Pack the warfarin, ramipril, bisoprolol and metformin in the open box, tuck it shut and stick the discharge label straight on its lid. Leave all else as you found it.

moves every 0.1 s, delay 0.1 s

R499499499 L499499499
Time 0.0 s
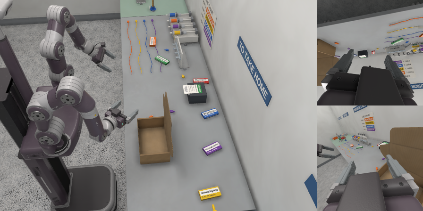C548 R460763483550519584585506448094e416685434 L427784589568573507515478596094e378680556

R500497499 L499497499
R500490499e500491500 L500490500e500491500
R499482500e500482500 L500481500e500482500
R499475500e498477500 L499475499e499477499
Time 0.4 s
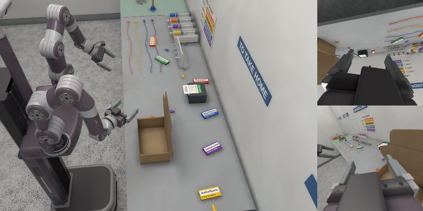C548 R460760483550519584585506448094e415683434 L427782589567573507515478596094e378678555

R499473499e496475500 L499473499e499476497
R499475499e498476500 L499475499e500476499
R499478499e501478500 L499477499e500478501
R500481500e505481500 L500481500e501480503
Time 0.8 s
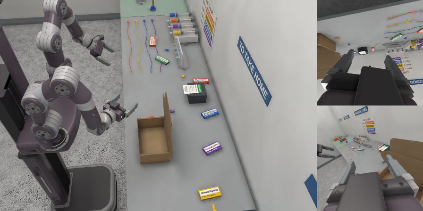C548 R460750483550519584585506448094e414673434 L427771588567574507515478596094e378668554

R500488499e507487500 L500488500e502486505
hold
hold
hold
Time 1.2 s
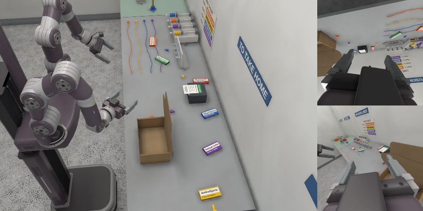C548 R460746483550519584585506448094e416668434 L427767589567574507515478596094e378662556

hold
hold
B501501500
B504506502
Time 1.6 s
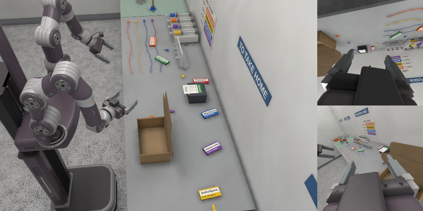C548 R460746483550519584585506448094e416668434 L427767589567574507515478596094e378662556

R500499500 L500499500 B508513504
B512520506
B517527507
B521533509
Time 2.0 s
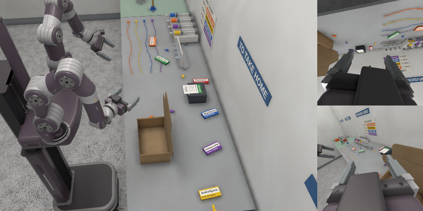C548 R463746490549519585586506449094e419668440 L428766595567573508514477596094e380662561

B524539511
B527543512
B530548513
B532553515
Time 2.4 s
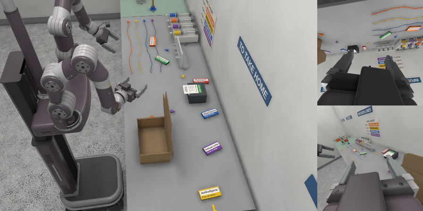C548 R471746512546519587587506452094e428668458 L434767616567573510510477597094e386662578

B534557516
B537560517
B537560517
B538562517
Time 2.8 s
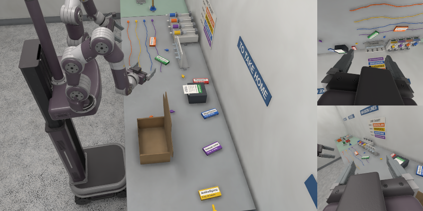C548 R481746539543519588589506456094e441668486 L439767641567573513506478597094e393662604

B538562517
B538562517
B537560517
B536558517
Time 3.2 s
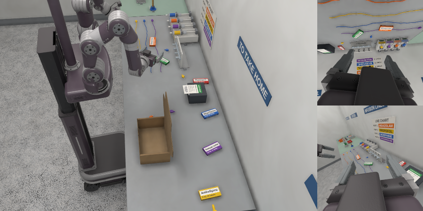C548 R492746577537519591592506461094e454667518 L445767677566574516501478597094e400662634

B535557516
B533553515
B530548514
B527543512
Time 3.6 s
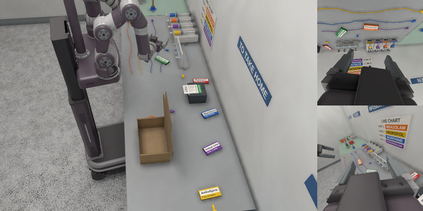C548 R499746605534519592593506465094e465667548 L447767702565574519497478597094e406662661

B523537510
B520532509
B515525507
B512519505
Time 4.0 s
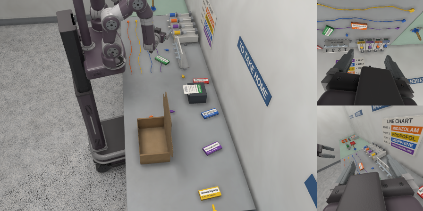C548 R504746629530519593594506468094e471667568 L449767724564574521494478597094e408662679

B508513504
hold
hold
hold
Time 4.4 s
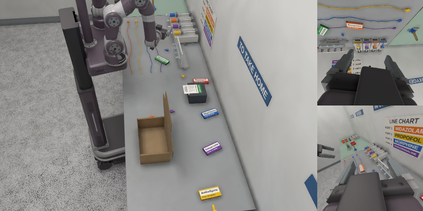C548 R505746635530519594595506469094e473667576 L449767730564574522493478597094e409662686

hold
hold
hold
hold
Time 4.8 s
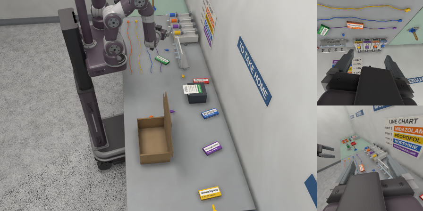C548 R505746634530519594595506469094e473667576 L449767729564573522493478597094e409662686

hold
hold
R498505504498499501500
R496512511495498501500
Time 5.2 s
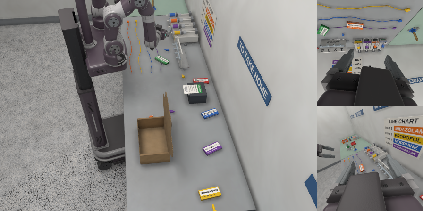C548 R505746634529520594595506469094e473667576 L449767729564574522493478597094e409662686

R494522521492496502500
R492530529489495503500
R491535535488494504500
R490537537487494504493
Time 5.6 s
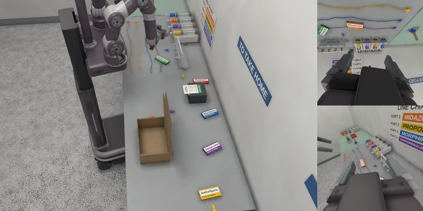C548 R502756644523532592596506474094e475670583 L449767729564574522493478597094e409662686

R489538537488494503500
R488539536488494503487
R488539536488494503500
R488538536489494502494
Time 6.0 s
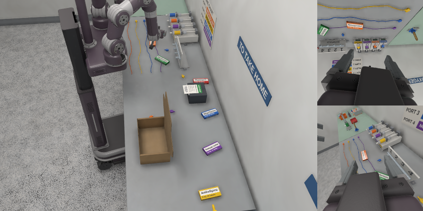C548 R498773661513549586598507482081e477677598 L449767729564574522493478597094e409662686

R487538536489494501500
R487538535490494501493
R488538535490495501500
R488538535490495500500
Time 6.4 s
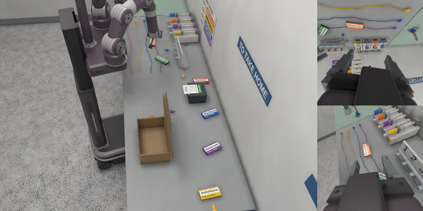C548 R493790676504561579599506490068e477687613 L449767729564574522493478597094e409662686

R488538534491496499500
R488538534491496499500
R489536533492497498500
R492532529493498497497
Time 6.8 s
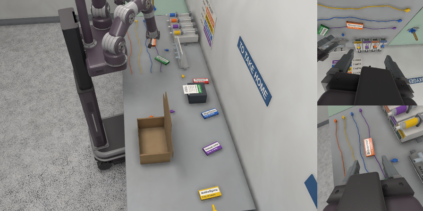C548 R488806692500572570600504496068e474699626 L449767729564574522493478597094e409662686

R495525522495499497497
R497516514496500497500
R499507506
hold
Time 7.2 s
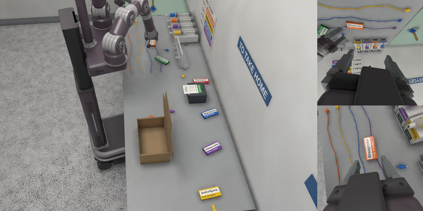C548 R486816700502577564600500497065e471710634 L449767729564574522493478597094e409662685

hold
hold
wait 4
R499498498
hold
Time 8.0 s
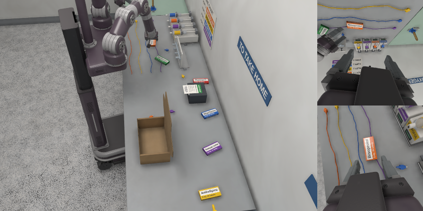C548 R486816700502577564600500497065e470710634 L449767729564574522493478597094e409662686

hold
hold
R500502503
R500505508500500500497
R500510515
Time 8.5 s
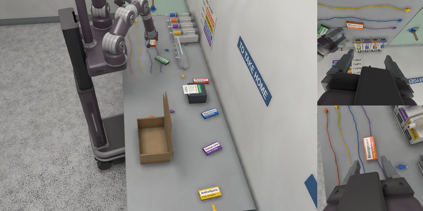C548 R486816701502577564600500497065e470711634 L449767729564574522493478597094e409662686

R501513521
R501517524
R501518524
R500518521
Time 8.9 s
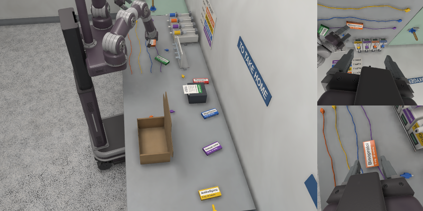C548 R486822709502577564600500497062e470719638 L449767729564574522493478597094e409662686

R501516517
R501513513501500500500
R500511510501500500497
R500507507
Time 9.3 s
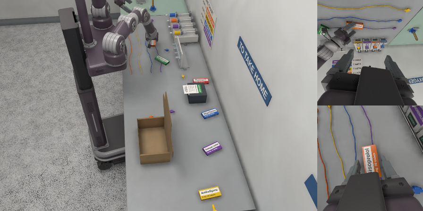C548 R487830717502577564600500497062e469730641 L449767729564574522493478597094e409662685

R500504504500500500497
R500502501
R499500499500500500497
hold
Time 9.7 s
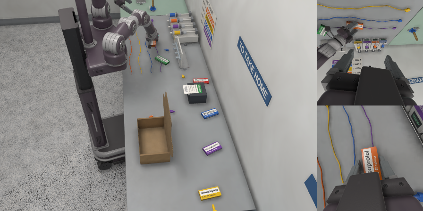C548 R487832720502577564600500497056e469734642 L449767729564574522493478597094e409662685

R499498499501500500497
hold
R500499499500500499497
hold
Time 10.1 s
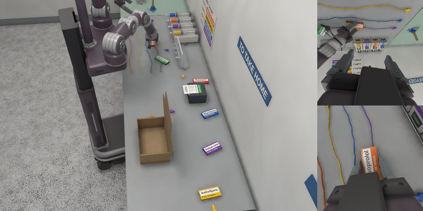C548 R487832720502576564600500497050e469734642 L449767729564574522493478597094e409662685

R499499498500500500497
hold
hold
R500493499500500500497
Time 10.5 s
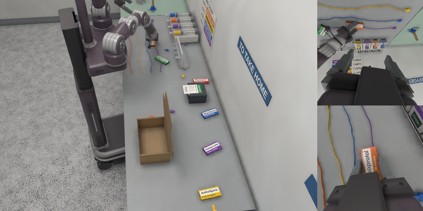C548 R487832720502577564600500497048e468734642 L449767729564574522493478597094e409662686

R500486497
R503478491
R506473483500501501500
R511473470500502502500
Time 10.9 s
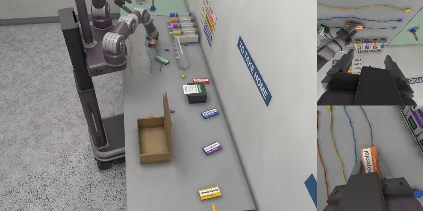C548 R488827718502577564600500497048e469729641 L449767729564574522493478597094e409662686

R516477458499504503500
R517482449499505503500
R517487445499505502500
R515489442499506502500
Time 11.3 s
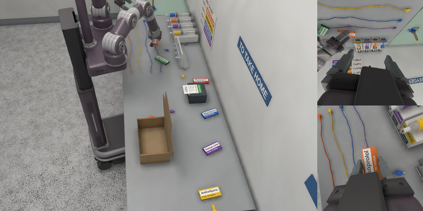C548 R494818703503577564600503492048e475714635 L449767729564574522493478597094e409662686

R513491442498506502500
R511492442498506502500
R508492442499506501500
R506492441499507501500
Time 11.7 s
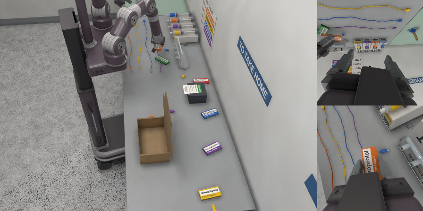C548 R500814679506578562598506483048e481703624 L449767729564574522493478597094e409662686

R505493440498507502500
R503494440498507502500
R502494440498508501500
R500494440498508501500
